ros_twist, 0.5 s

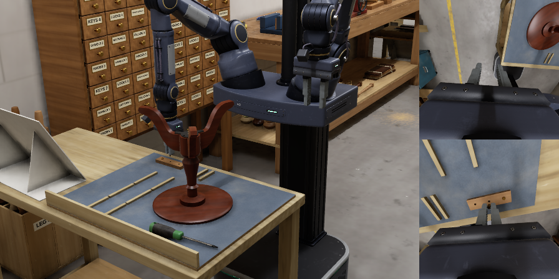R 355 -259 65, -1 0 -100, -14 -99 0, 8. L 439 356 379, 0 0 -100, 0 -100 0, 34. Base. Camera 1725 1027 848, -72 -58 -37, -62 79 -3

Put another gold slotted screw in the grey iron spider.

right_twist: {linear: {x: 0.000, y: 0.000, z: 0.254}, angular: {x: 0.01, y: -0.01, z: 1.59}}
right_gripper: {position: 0.000}
left_twist: {linear: {x: 0.000, y: 0.000, z: 0.000}, angular: {x: 0.00, y: 0.00, z: 0.00}}
left_gripper: {position: 0.034}
cmd_vel: {linear: {x: 0.000, y: 0.000}, angular: {z: 0.000}}
